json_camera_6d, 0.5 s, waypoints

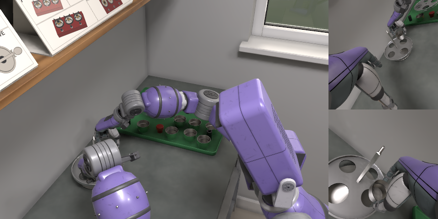R -210 131 1309, 0 82 57, -97 -14 21, 32, tips 15 14 125, 15 77 125, 6 45 63, -10 42 56. L -180 212 976, 0 82 57, 51 49 -71, 66, tips 15 9 124, 15 -101 125, 6 -44 74, -10 -40 66. Base. Camera 952, 0 -82 -57
{"right": {"position": [-0.210, 0.131, 1.309], "rotation": [-0.254, 0.552, -0.794, -0.967, -0.144, 0.210], "gripper": 0.032, "thumb": [0.015, 0.014, 0.125], "index": [0.015, 0.077, 0.125], "middle": [0.006, 0.045, 0.063], "ring": [-0.010, 0.042, 0.056]}, "left": {"position": [-0.180, 0.212, 0.976], "rotation": [0.858, -0.291, 0.424, 0.514, 0.486, -0.707], "gripper": 0.066, "thumb": [0.015, 0.009, 0.124], "index": [0.015, -0.101, 0.125], "middle": [0.006, -0.044, 0.074], "ring": [-0.010, -0.040, 0.066]}, "base": [0.000, 0.000, 0.000]}

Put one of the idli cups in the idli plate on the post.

{"right": {"position": [-0.209, 0.140, 1.313], "rotation": [-0.254, 0.552, -0.794, -0.967, -0.144, 0.209], "gripper": 0.017, "thumb": [0.016, 0.026, 0.123], "index": [0.016, 0.065, 0.123], "middle": [0.006, 0.045, 0.063], "ring": [-0.010, 0.042, 0.056]}, "left": {"position": [-0.179, 0.211, 0.978], "rotation": [0.860, -0.289, 0.421, 0.511, 0.488, -0.708], "gripper": 0.066, "thumb": [0.015, 0.008, 0.124], "index": [0.015, -0.102, 0.126], "middle": [0.006, -0.044, 0.074], "ring": [-0.010, -0.040, 0.066]}, "base": [0.000, 0.000, 0.004]}
